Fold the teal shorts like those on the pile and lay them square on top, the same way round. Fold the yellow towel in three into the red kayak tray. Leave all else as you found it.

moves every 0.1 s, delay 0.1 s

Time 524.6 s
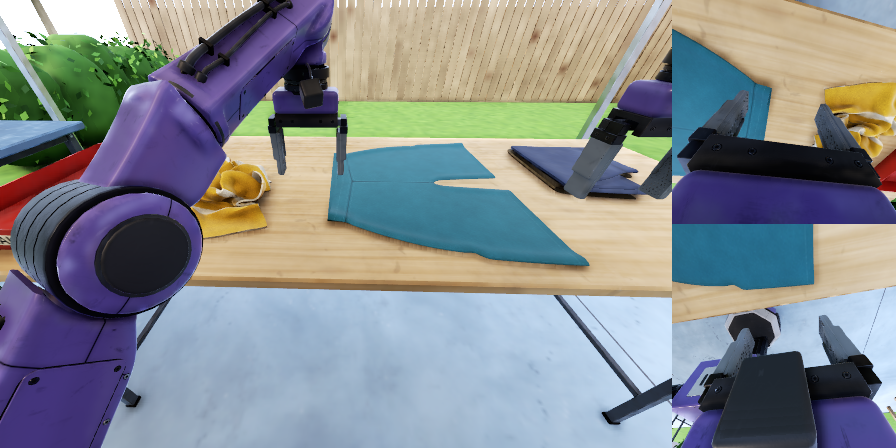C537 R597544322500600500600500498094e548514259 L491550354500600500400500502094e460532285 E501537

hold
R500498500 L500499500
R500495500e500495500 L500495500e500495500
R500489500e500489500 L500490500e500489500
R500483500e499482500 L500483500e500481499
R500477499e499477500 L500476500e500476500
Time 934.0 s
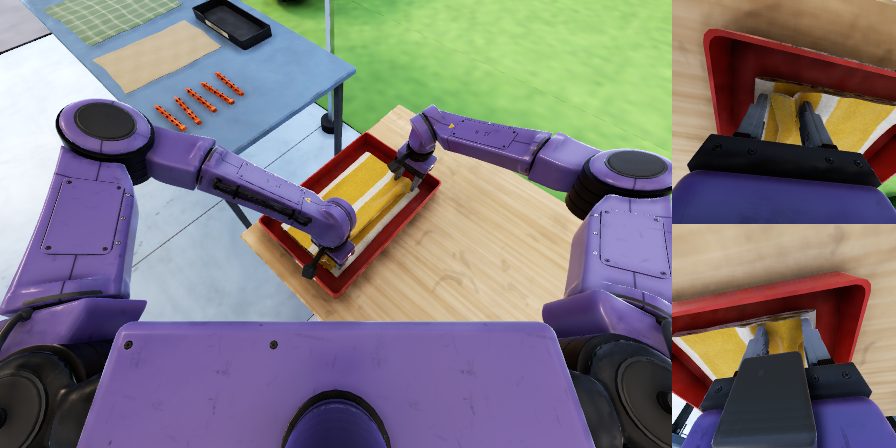C564 R557660360500600499572500431049e603575297 L500659301500600500427500569046e427564311 E500564

R501491499 L501492500500500500488
R502496498500500500481 L501496499500500500479
R504499496 L502499498
R506500495500500500488 L503500498500500500490
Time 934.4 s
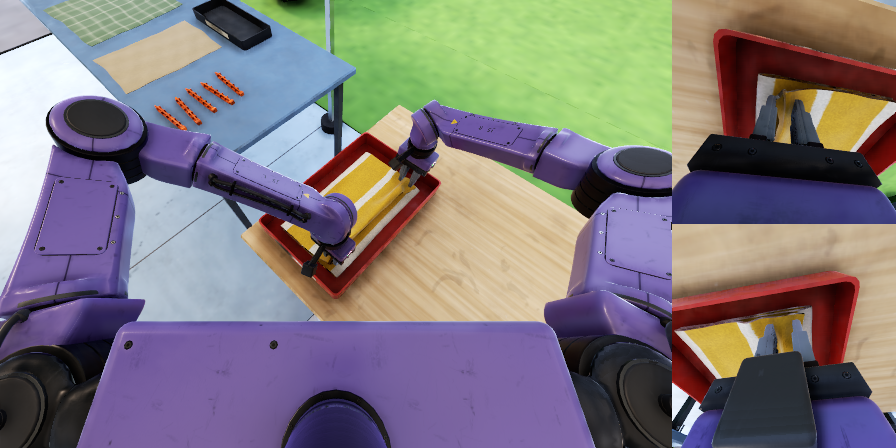C564 R557657360501600500573499432024e604573297 L500656301500600500427500569023e426563310 E500564

R506500494 L504500498500500500488
R506500494500500500488 L504500498500500500493
R505500495 L503501498500500500494
R504501496
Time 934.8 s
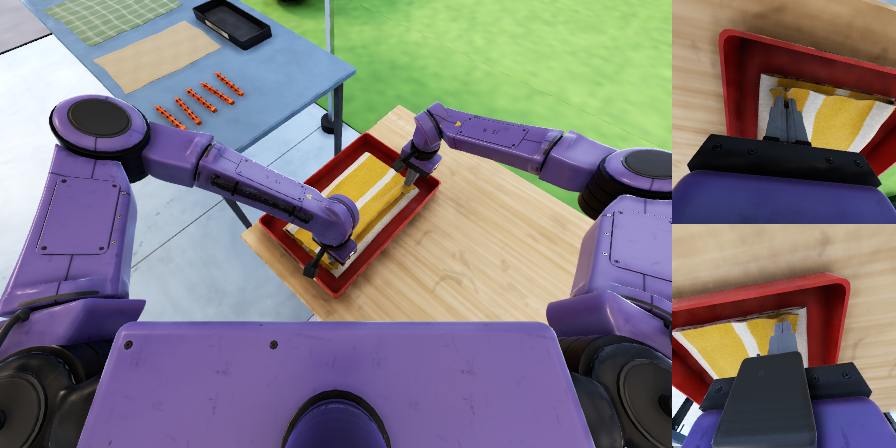C564 R559657358501600500573499432000e605573296 L501656300500600500427500569004e427563311 E500564

R502503498 L502503499
R501505499 L501505499
R501506500 L500507499
R500506500 L500507500
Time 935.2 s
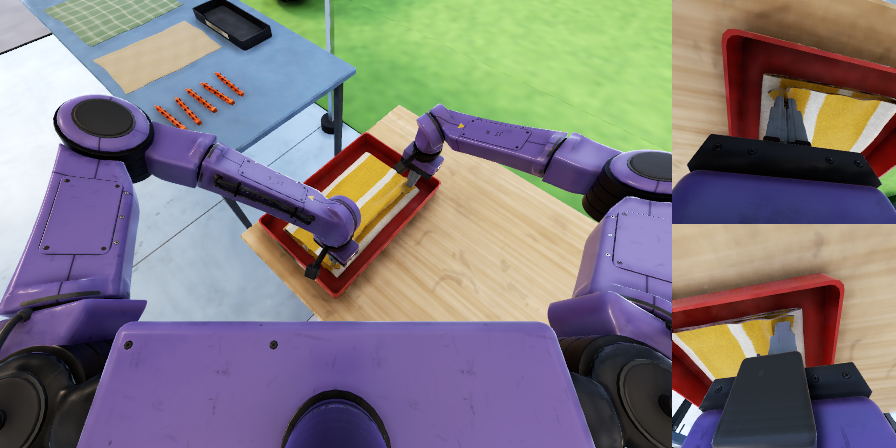C564 R560658358501600500573499431000e606573295 L502657300500600500427500569004e428563311 E500564

R500505499 L500506500
hold
hold
hold
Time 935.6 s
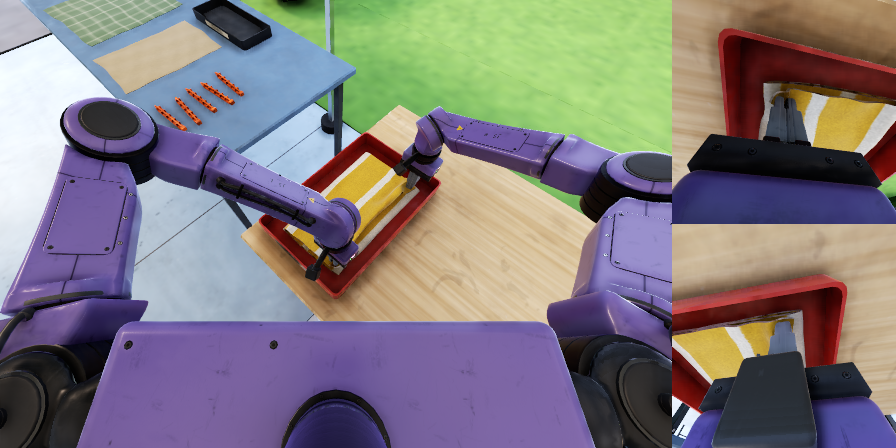C564 R560659357501600500573499431000e606574295 L502659300500600500427500569004e429564311 E500564

hold
R500501501
R500504501
R500506500
R500508500
R500508500
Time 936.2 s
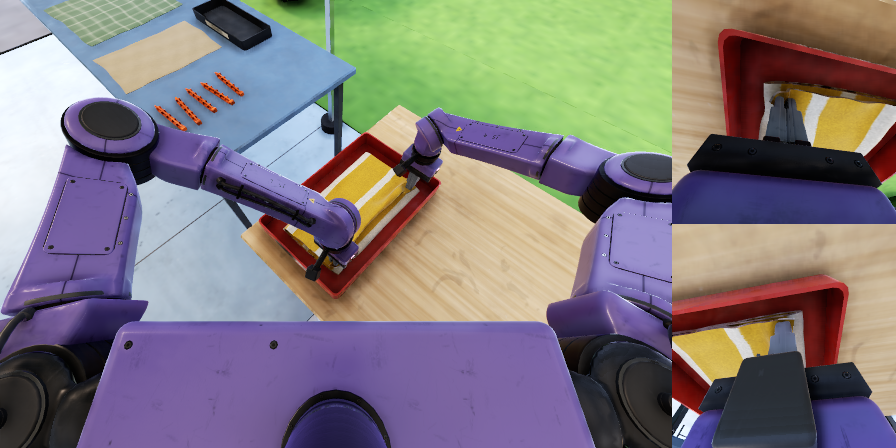C564 R560660357501600500573499431000e606574295 L502659300500600500427500569004e429564311 E500564

R500508500
R500508500
hold
R500503500
